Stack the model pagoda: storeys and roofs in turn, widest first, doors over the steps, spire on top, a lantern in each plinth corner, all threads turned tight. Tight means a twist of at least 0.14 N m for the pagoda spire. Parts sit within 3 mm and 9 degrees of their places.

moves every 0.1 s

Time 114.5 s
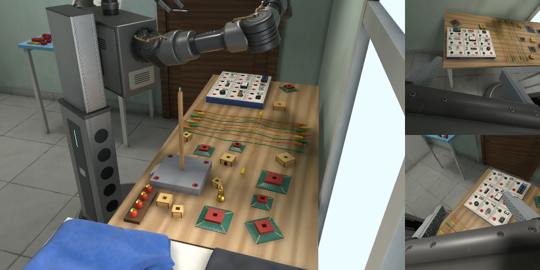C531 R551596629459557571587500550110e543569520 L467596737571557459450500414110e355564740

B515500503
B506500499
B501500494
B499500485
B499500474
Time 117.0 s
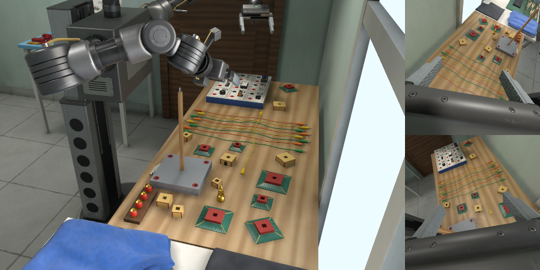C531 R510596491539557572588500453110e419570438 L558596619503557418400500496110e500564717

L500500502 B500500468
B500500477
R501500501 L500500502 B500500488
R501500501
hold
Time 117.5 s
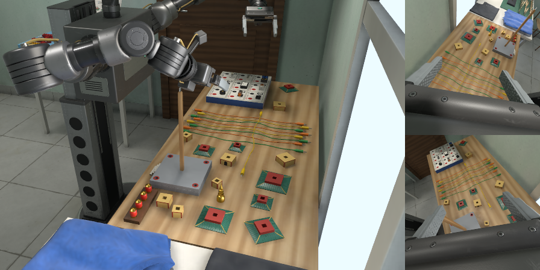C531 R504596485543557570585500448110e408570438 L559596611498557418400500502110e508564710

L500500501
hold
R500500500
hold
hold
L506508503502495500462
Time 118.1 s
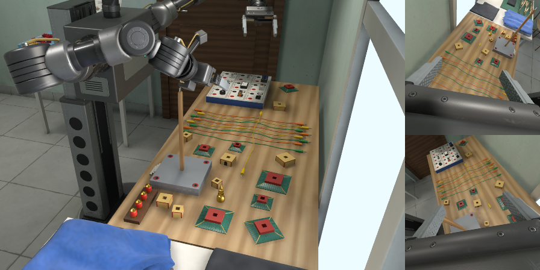C531 R504596485543557570586500448110e408570438 L559596611499557418400500502110e508565711

L513517505505490500500
L519526507507486501500
L523530507508484501500
L525532509509482502500
L525532509509481502500
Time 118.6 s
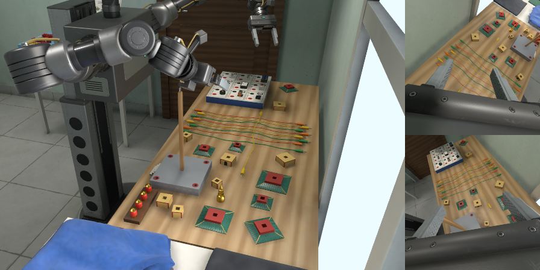C531 R504596485543557570586500448110e408570438 L568609614516566427402499478072e510566709

L524532509509481502500
L523532510509481503500
L524532510508481504500
L524531510508482504500e512498481
L523532510508482505500
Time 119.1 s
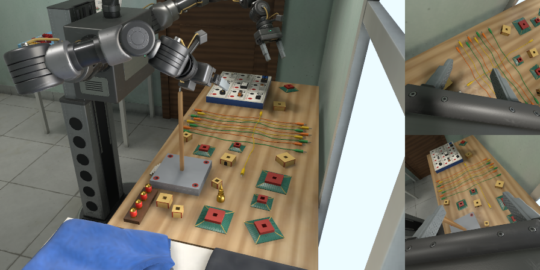C531 R504596485543557570586500448110e408570438 L579623618532576444413499450072e515566702

L522531510508481505500
L521532509507482505500
L522532510507482506500
L522531510506482507500
L521531510506481507500
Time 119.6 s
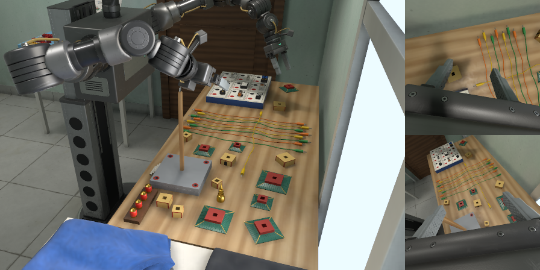C531 R504596485543557570586500448110e408570438 L592641624538587467435499424072e522568690

L521532510505481507500
L520531510505482507500
L520531510504482507500
L520531509504481508500
L520531509504482508500
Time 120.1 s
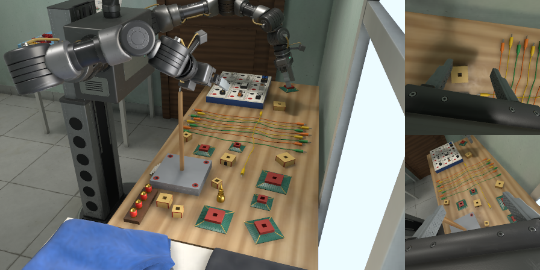C531 R504596485543557570586500448110e408570438 L602657629533593486464499407072e530577672

L518529508503483508500
L514523506502486506500
L510516504501490504500
L506508503501495502500
hold
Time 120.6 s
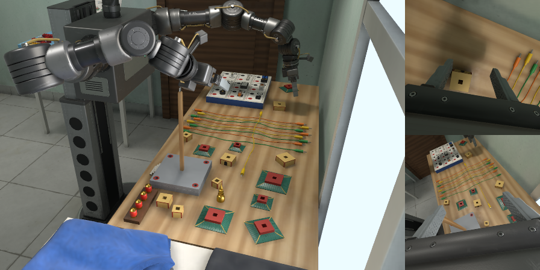C531 R504596485543557570586500448110e408570438 L609667632525597496484500401072e533587655

hold
hold
L490506504500500504500
L480512509501500509500
L471519513502500514500
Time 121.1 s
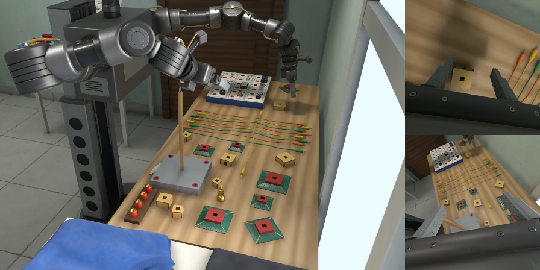C531 R504596485543557570586500448110e408570438 L605670633520598496484500401072e534588655

L468520514503500515500
L471518511502500514500
L478513509502500510500
L489506505501500505500
hold
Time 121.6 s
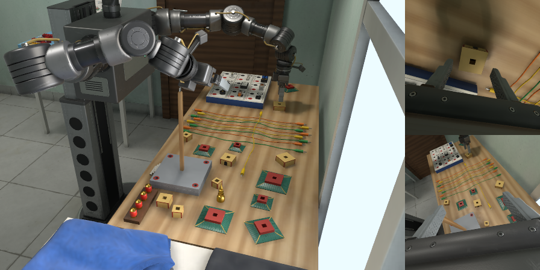C531 R504596485543557570586500448110e408570438 L594677638501600500484500401072e534591653

hold
L499500500
hold
hold
hold
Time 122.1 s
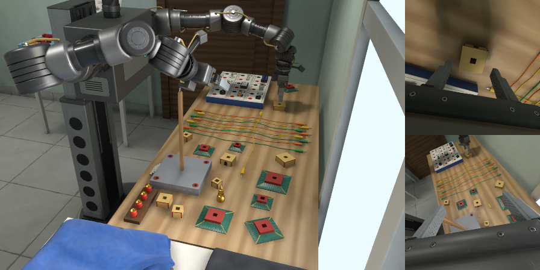C531 R504596485543557570586500448110e408570438 L593677638500600500484500401072e534591653

L501512499
L501524499500499501500
L501530499
L502524499500500500500
L500514500
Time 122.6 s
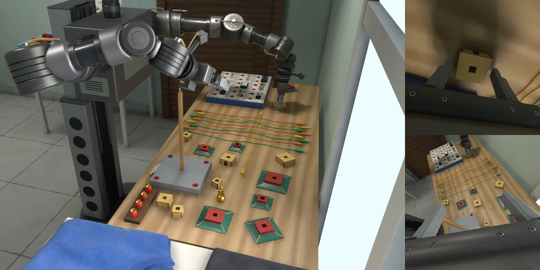C531 R505596485543557570586500448110e408570438 L594687638499600500485500401072e534599649

hold
hold
L500499500500500500460
L500500500500500500460
L500500500500500500460
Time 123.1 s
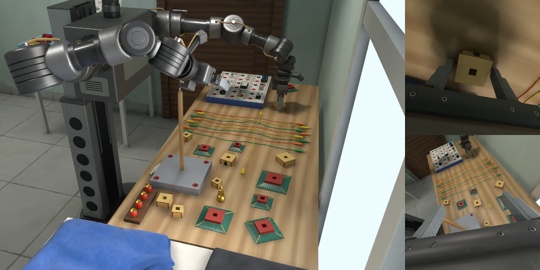C531 R504596485543557570586500448110e408570438 L594688638500600500485500401072e534600649

hold
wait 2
L500500500500500500460
L500500500500500500490
L500500500500500500490
L500500500500500500490
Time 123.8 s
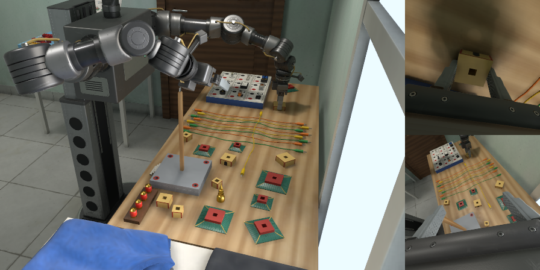C531 R504596485543557570586500448110e408570438 L594688638500600500485500401055e534600649

hold
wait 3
L500488500
L500476499
L500467497500502500500
L499469494500505500500
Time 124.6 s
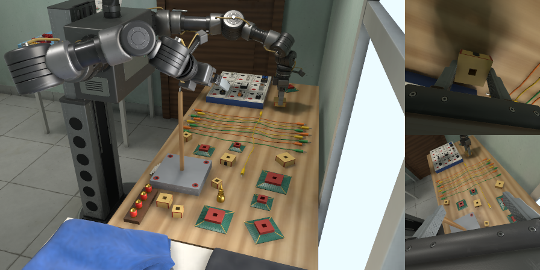C531 R504596485543557570586500448110e408570438 L594682638500600500485500401055e534595650

L499479487500510500500
L498492481500515500500
L498502477500518500500
L499507477500518500500
L499514479500516500500
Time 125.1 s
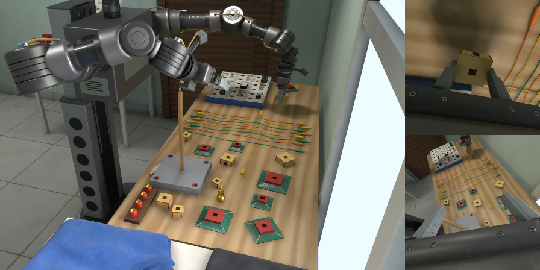C531 R504596485543557570586500448110e408570438 L593677628500600500460500408055e533591645

L499521482500513500500
L499523490500508500500
L500522497
L501517500
L500513500
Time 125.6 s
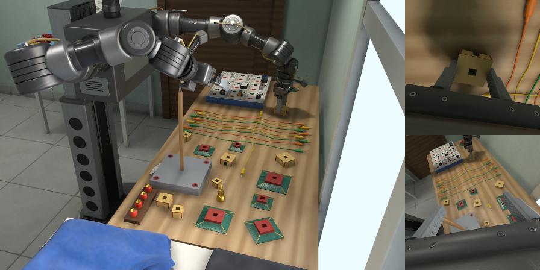C531 R504596485543557570586500448110e408570438 L593687624500600500448500414055e533598639

L500507500
hold
hold
hold
L500501500500500500517
hold
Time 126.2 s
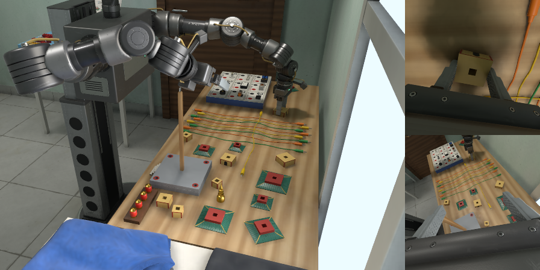C531 R504596485543557570586500448110e408570438 L593688624500600500449500414057e533600639

hold
hold
L500492501
L500479501
L500471501498500498500e502477518
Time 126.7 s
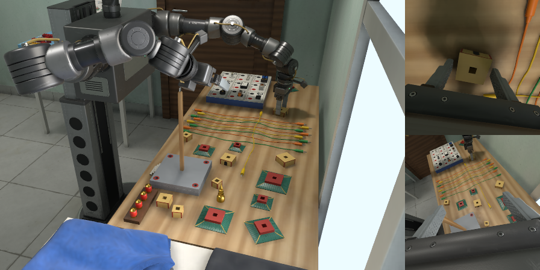C531 R504596485543557570586500448110e408570438 L593685624500600500449500414072e533597640

L500470500497500495500e504476532
L500478500495500491500e502479550
L501488500493500487500e499487560
L502496500492500487500
L501500499493500489500
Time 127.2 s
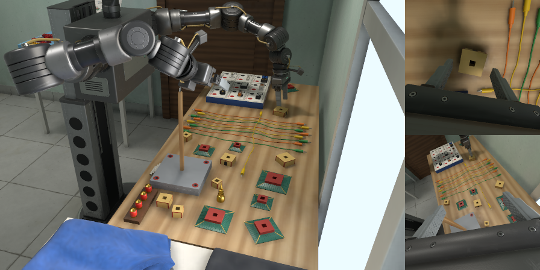C531 R504596485543557570586500448110e408570438 L593676624516598491449501414072e533589663

L501501499495500493500
L500501499
hold
hold
hold
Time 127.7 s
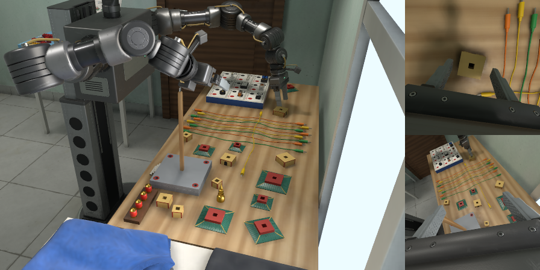C531 R504596485543557570586500448110e408570438 L593676623522597487449500414072e532589669

L499513500
L499525500
L500530500
L501525500
L500514500
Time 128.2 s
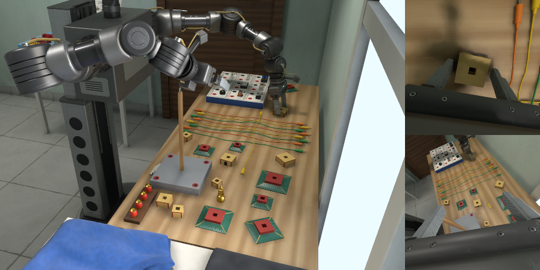C531 R504596485543557570586500448110e408570438 L593687623522597487448500414072e533596668

hold
L499500500
L499500500500500500460
L500500500500500500460
L500500500500500500460
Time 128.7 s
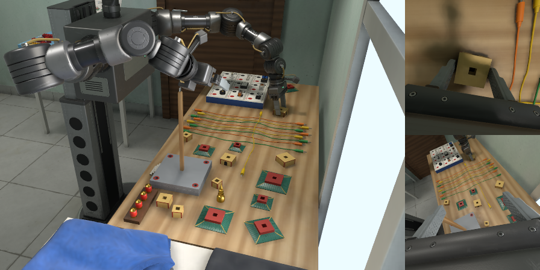C531 R504596485543557570586500448110e408570438 L593688623522597487448500414057e533597668

L500500500500500500460
L500500500500500500490
L500500500500500500490
L500500500500500500490
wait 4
L500488500
L500475500
L502466500500502500500
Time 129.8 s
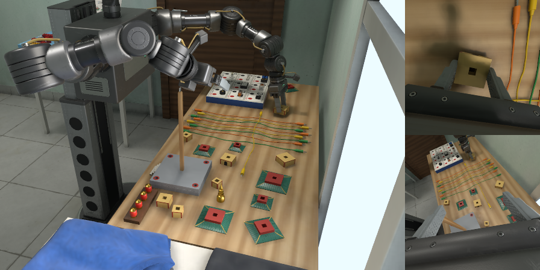C531 R505596485543557570586500448110e408570438 L593683623522597487449500414055e533594668

L504469499500505500500
L509481497500511500500
L513496496500515500500
L515512496500515500500
L512522497500513500500
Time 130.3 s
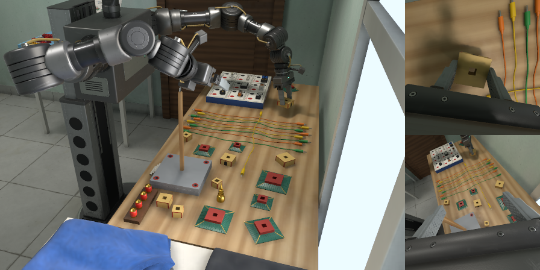C531 R504596485543557570586500448110e408570438 L598677622519597483434500425055e533591664

L507525498500508500500
L502522500
L500518500
L500513500
L500507500
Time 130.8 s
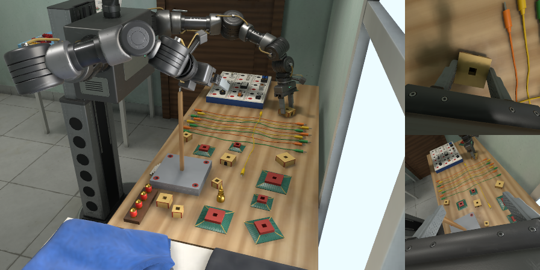C531 R504596485543557570586500448110e408570438 L600687621518597482428500430055e534598659

hold
hold
hold
L500500500500500500517
hold
hold
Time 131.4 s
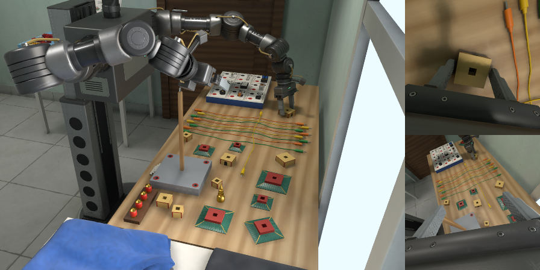C531 R504596485543557570586500448110e408570438 L600688621518597482429500430072e534599659

hold
L498493503
L494481506
L491472509499498499500
L487470510498494498500
